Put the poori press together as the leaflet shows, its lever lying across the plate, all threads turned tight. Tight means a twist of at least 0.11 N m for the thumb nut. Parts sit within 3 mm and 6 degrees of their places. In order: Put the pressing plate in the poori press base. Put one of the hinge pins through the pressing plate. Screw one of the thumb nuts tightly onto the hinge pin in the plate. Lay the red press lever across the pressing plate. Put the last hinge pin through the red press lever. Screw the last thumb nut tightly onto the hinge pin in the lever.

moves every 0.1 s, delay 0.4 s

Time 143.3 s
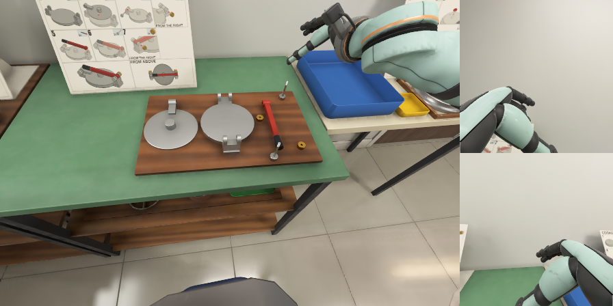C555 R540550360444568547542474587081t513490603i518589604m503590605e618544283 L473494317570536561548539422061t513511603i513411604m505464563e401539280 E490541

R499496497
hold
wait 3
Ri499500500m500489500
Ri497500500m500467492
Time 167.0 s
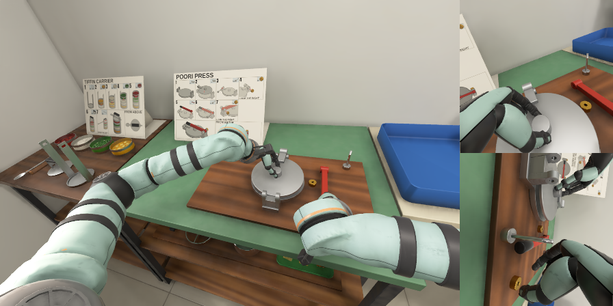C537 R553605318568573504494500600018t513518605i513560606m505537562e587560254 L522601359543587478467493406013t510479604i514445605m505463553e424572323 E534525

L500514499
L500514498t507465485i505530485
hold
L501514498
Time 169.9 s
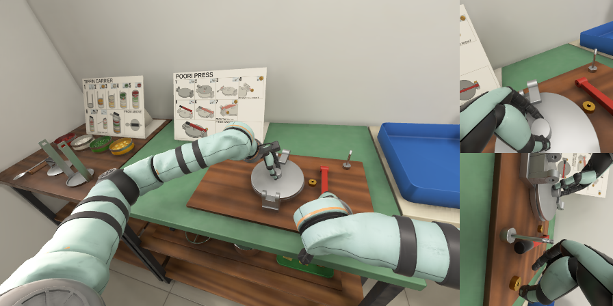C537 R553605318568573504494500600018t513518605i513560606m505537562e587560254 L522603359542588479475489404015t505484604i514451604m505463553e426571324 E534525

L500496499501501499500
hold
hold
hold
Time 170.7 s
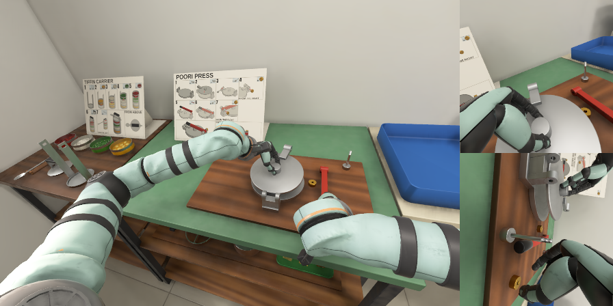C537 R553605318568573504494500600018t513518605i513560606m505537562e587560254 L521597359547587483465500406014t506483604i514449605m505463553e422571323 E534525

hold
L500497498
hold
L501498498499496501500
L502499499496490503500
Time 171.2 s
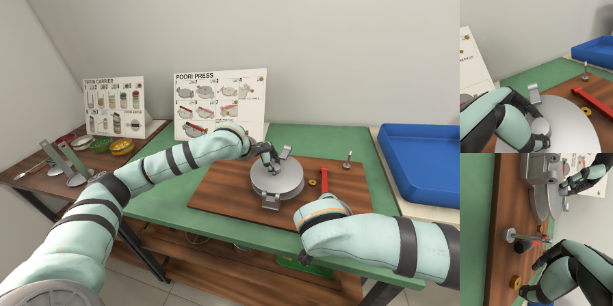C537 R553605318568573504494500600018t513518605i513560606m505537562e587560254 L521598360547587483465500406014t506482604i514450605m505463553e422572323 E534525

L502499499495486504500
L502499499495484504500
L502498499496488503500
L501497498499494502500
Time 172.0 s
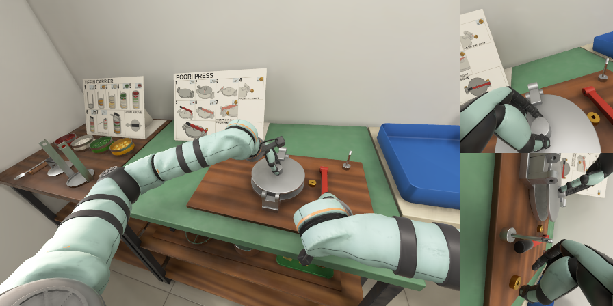C537 R553605318568573504494500600018t513518605i513560606m505537562e587560254 L523599360545588486489490401014t506482604i514449605m505463553e427570325 E534525

L499497499
L498498500501501499500
L498500499
L499503498
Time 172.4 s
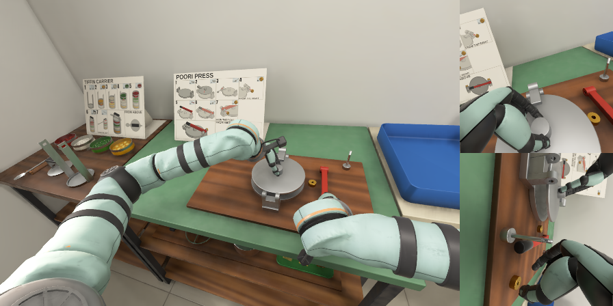C537 R553605318568573504494500600018t513518605i513560606m505537562e587560254 L523599360545588486490490401014t506482604i514450605m505463553e428570326 E534525

L500503498
hold
hold
hold
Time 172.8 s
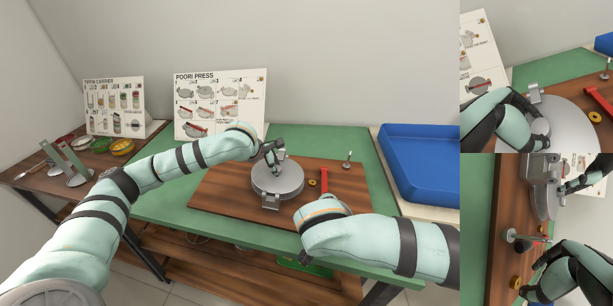C537 R553605318568573504494500600018t513518605i513560606m505537562e587560254 L522600360546588487489491401014t506483604i514450604m505463553e427571325 E534525

hold
hold
L499496499
hold
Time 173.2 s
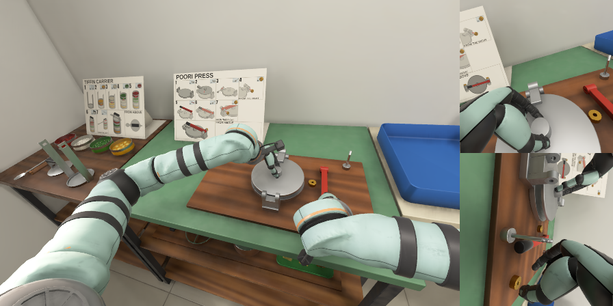C537 R553605318568573504494500600018t513518605i513560606m505537562e587560254 L522601360546588486489491401014t506483604i514450604m505463553e427572325 E534525

hold
hold
L501496498
L502496498
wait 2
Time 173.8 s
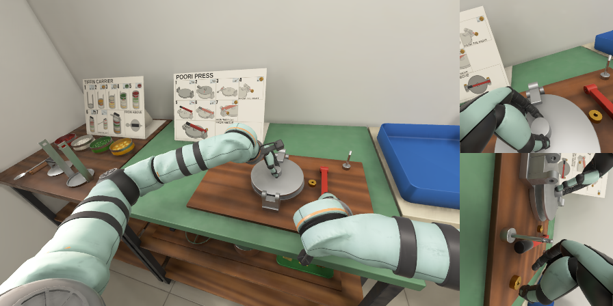C537 R553605318568573504494500600018t513518605i513560606m505537562e587560254 L522601360546588486489491401014t505483604i514450604m505463553e427572325 E534525

L500497498
hold
hold
L499496499
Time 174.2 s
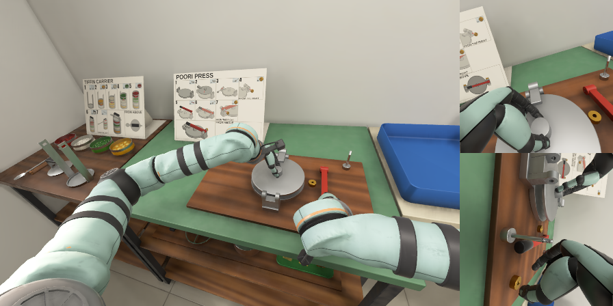C537 R553605318568573504494500600018t513518605i513560606m505537562e587560254 L523601360546588486489491401014t505483604i514450604m505463553e427572325 E534525

L498496500
L498497500
L499498499
L500501498
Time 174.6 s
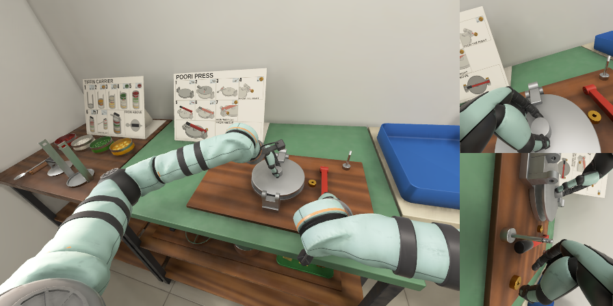C537 R553605318568573504494500600018t513518605i513560606m505537562e587560254 L523601360546588486489491401014t505483604i514450604m505463553e427572325 E534525

L500502498t510466488i505530480
L500500498
L500498498
hold
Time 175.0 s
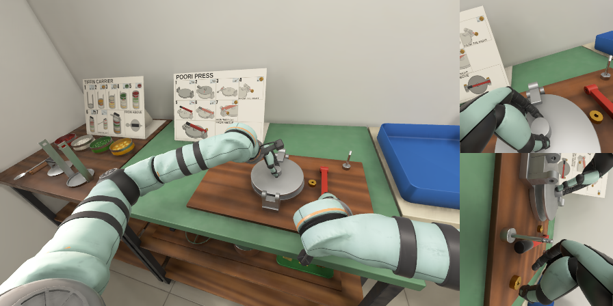C537 R553605318568573504494500600018t513518605i513560606m505537562e587560254 L522601360546588486489491401014t505483604i514450604m505463553e427572325 E534525

hold
L500501499499499500500
L501504499498499500500
L501505499498499500500
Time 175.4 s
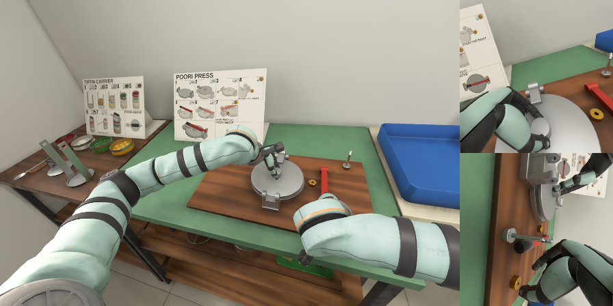C537 R553605318568573504494500600018t513518605i513560606m505537562e587560254 L522603360546588487489491401014t505483604i515450604m505463553e427572325 E534525

L500504499
hold
Lt510465488i505529482
hold
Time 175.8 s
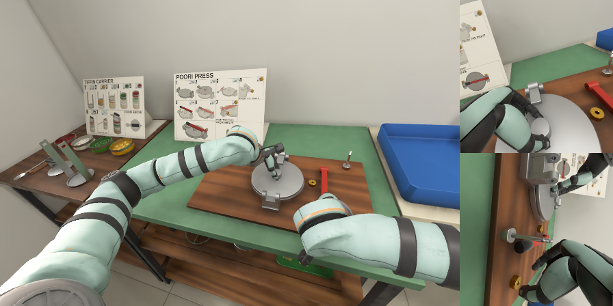C537 R553605318568573504494500600018t513518605i513560606m505537562e587560254 L522604360546588485489489401014t505483604i515451604m505463553e427573325 E534525

hold
L500499498t509469491i504526485
L499499497t509472492i504524487
L499499495t509474493i503522488
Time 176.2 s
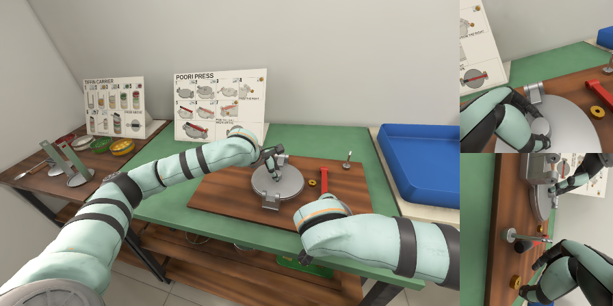C537 R553605318568573504494500600018t513518605i513560606m505537562e587560255 L522606361546587484490488401014t506483604i514450604m505463553e428574325 E534525

L499498495t508476494i503520489
Lt508477495i503520490
Lt507479495i502519491
Lt507479496
Li502518492
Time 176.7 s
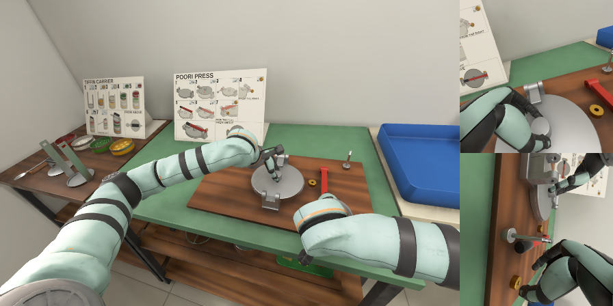C537 R553605318568573504494500600018t513518605i513560606m505537562e587560255 L522606360546587485490488401015t507483604i515449604m505463553e427574324 E534525

L500499498t504485497i499516493
Lt500495499i498506498
Lt499501500i499500500
Lt499501500i500499500
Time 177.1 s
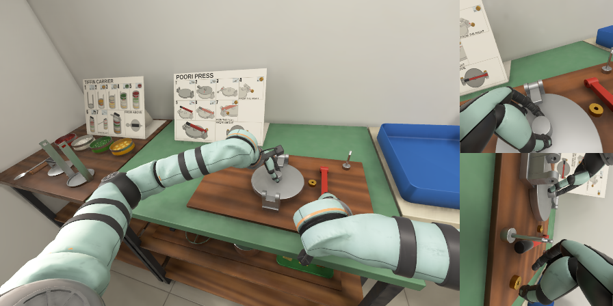C537 R553605318568573504494500600018t513518605i513560606m505537562e587560255 L522606359546587485490488401014t509483605i518449604m505463553e427574324 E534525

Lt500502500i500499500
Lt500502500i500498500
Lt501505499i500494500m500500501
Lt503505500i499487501m500501505
L501498499t503503500i497485501m500502506
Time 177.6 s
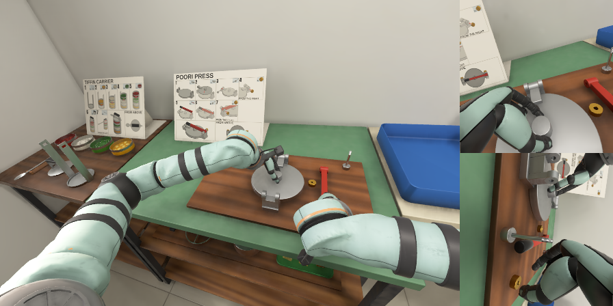C537 R553605318568573504494500600018t513518605i513560606m505537562e587560255 L522606359546587485490488401018t508485605i517447605m505463553e427574324 E534525

Lt503500500i496486500m500501506
Lt502499500i496488500m500500505
Lt502499500i496491499
Lt501499500i495493499m500499502
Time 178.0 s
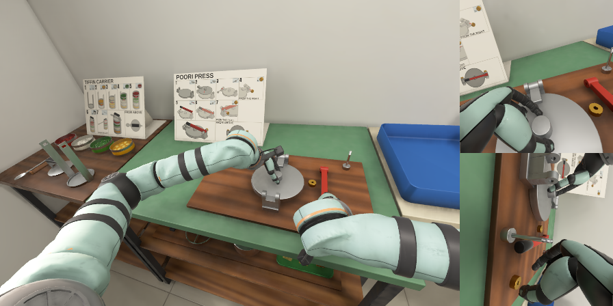C537 R553605318568573504494500600018t513518605i513560606m505537562e587560255 L522606359546587485490488401025t509489604i517440605m505464556e427574324 E534525

Li496495499
L499501499i497497500
L497501499499500500500i498499500
L496501499
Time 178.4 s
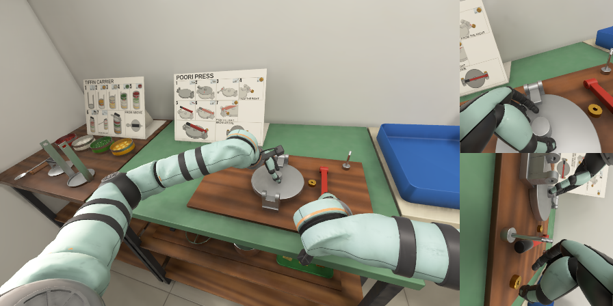C537 R553605318568573504494500600018t513518605i513560606m505537562e587560255 L522605360546587485490489401029t512489604i513430605m505464561e427574325 E534525

Li498501500
Li499502501
Li499503501
Li499504501
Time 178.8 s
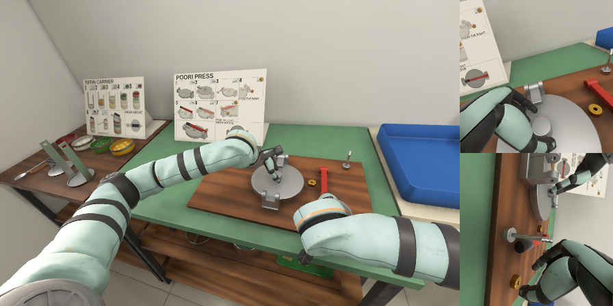C537 R553605318568573504494500600018t513518605i513560606m505537562e587560255 L521605360547587485490489401030t512488604i511428605m505463562e426574325 E534525

Lt500498500i500502500
L499502497t501496500i501503500
L499502495
L500502495t500496500i500504500
Lt500497500i500504500
Lt500497500
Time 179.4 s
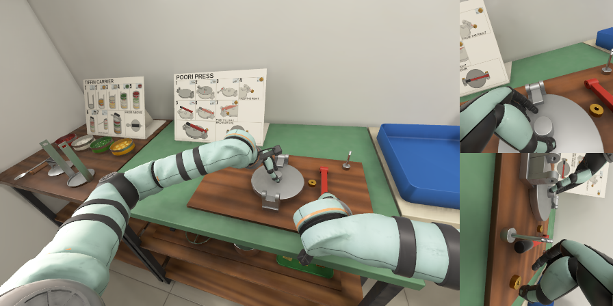C537 R553605318568573504494500600018t513518605i513560606m505537562e587560255 L521605360547587485490489401029t512488604i512429606m505463562e426574324 E534525

Lt500497500
Lt500497500
Lt500497500i499500500
Lt500501500i500501500
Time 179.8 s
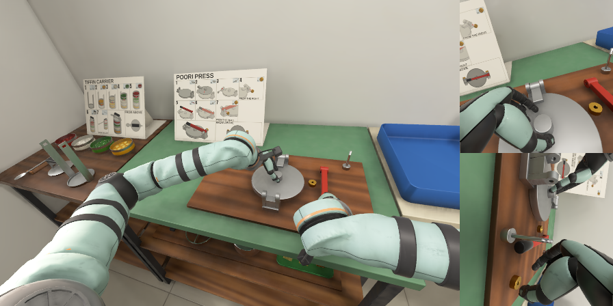C537 R553605318568573504494500600018t513518605i513560606m505537562e587560255 L521605359547587485490489401025t513483604i513428606m505463562e426574324 E534525

Lt500496499i500506500m500500499
Lt500491498i500512500m500500497
Lt501488497i501515499
Li500514499m500500497
Lt501487497i500512498m500500497
Lt501488497i500509498
Lt501487497m500500497
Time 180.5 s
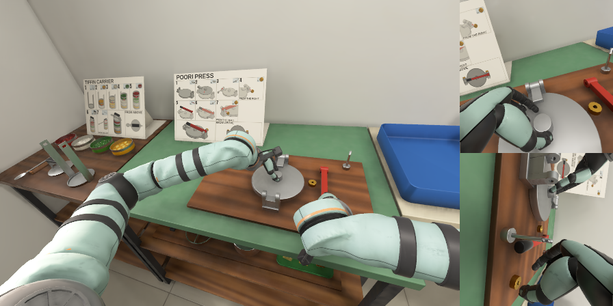C537 R553605318568573504494500600018t513518605i513560606m505537562e588560255 L521605359547587485490489401020t513479604i514431606m505463560e426574324 E534525

L500501501
Lm500500498
L500501502m500500498
L500501503
hold
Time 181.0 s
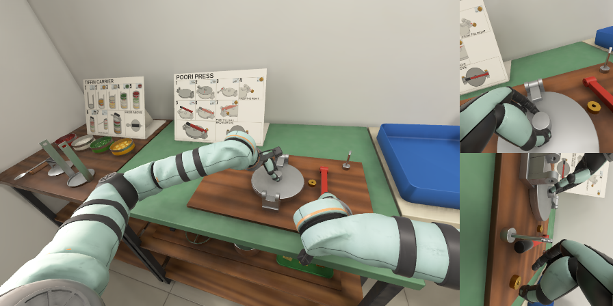C537 R553605318568573504494500600018t513518605i513560606m505537562e587560255 L521605358547587485490488401012t513476604i514440605m505463556e426574324 E534525

Lm500499499
hold
hold
Lt500493499i500504500
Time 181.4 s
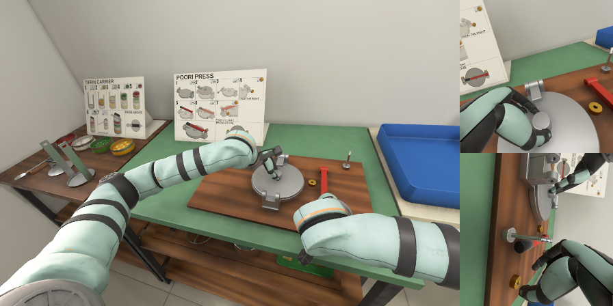C537 R553605318568573504494500600018t513518605i513560606m505537562e587560255 L521606359547587484489488401012t513476604i514440604m506463554e426574325 E534525

Lt499500500i500501500m500501500
Lt500501500i500499500
Lt500501500i500498500
L500500499t501501499i500496500
Lt500502500i499495501
Lt500503500i499493501
Li499492501
Li499492500
Li499492500
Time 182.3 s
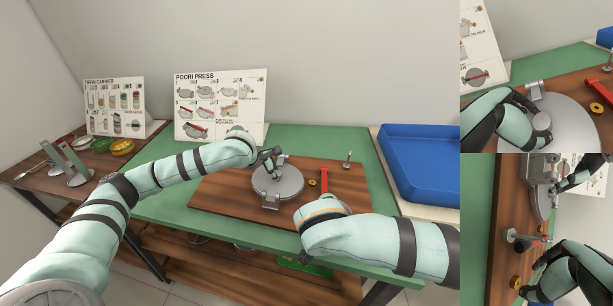C537 R553605318568573504494500600018t513518605i513560606m505537562e587560255 L521606359547587485490488401016t513480604i514440604m506463553e426574324 E534525

Li499492500
hold
hold
hold
hold
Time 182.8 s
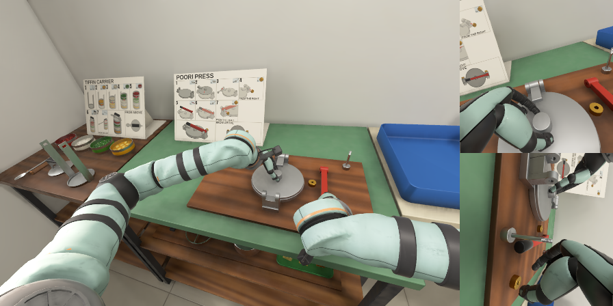C537 R553605318568573504494500600018t513518605i513560606m505537562e587560255 L521605360547587485490488401021t512482604i514435604m506463553e426574324 E534525

hold
L506497502
L517490507i500495501
L532486510501501499500i500499501m500500501
L544488512502502495500i500505500
L551493512503504492500t500501500i499506500m500500509
L553496511504506490500
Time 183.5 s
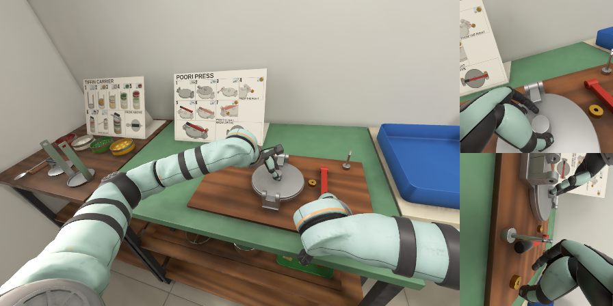C537 R553605318568573504494500600018t513518605i513560606m505537562e588560255 L523605360546587485490488401024t512483604i513430605m506463553e427574325 E534525

L552499510504507488500i499505500
L552502509504508486500t500501500i500505500
L549505507503506488500t501497500
L543509504502504492500t500499500
